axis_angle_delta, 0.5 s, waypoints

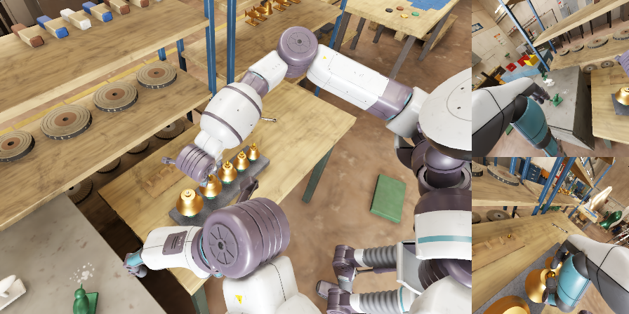R 713 7 158, 0 0 -100, -4 -100 0, 11, tips 24 36 133, 26 80 135, 9 54 93. L 594 399 437, 0 -1 -100, -97 -24 0, 119, tips 21 14 152, 30 -130 154, 6 -130 154. Base. Camera 445 544 992, 20 -61 -77, -94 -34 3

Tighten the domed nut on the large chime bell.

right position: 0.1 -0.2 0.2; rotation: 0.00 -0.01 1.00 45.2; gripper: 1.1; thumb: 0.0 0.0 0.1; index: 0.0 0.0 0.0; middle: 0.0 0.0 0.0
left position: 0.0 -0.1 0.0; rotation: 0.91 -0.41 0.03 0.1
base: 0.0 0.0 0.0
